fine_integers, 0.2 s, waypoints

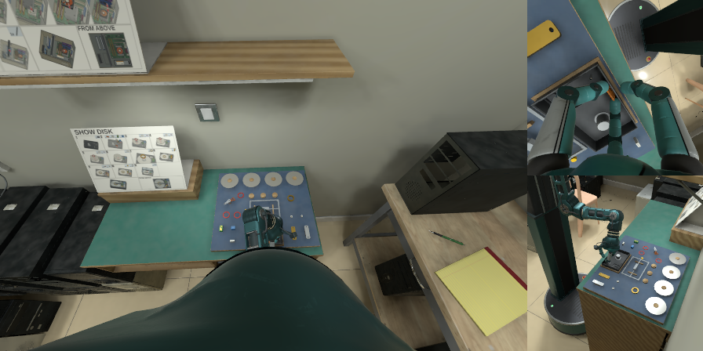R 345 7 904, -24 -4 -97, -65 75 13, 23, tips 0 -20 152, 16 9 151, -18 10 153. Base. Head 7 54. Camera 103 9 1730, 58 7 -81, 12 -99 0
34543,741,90438,10292,-27081,-660,2287,0,-2036,15239,1574,909,15131,-1790,1034,15261,0,0,0,1218,9430

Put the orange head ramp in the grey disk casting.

34549,744,90443,10270,-27007,-684,2533,0,-2136,15240,1724,1009,15131,-1960,1095,15257,-5,0,-5,1216,9430
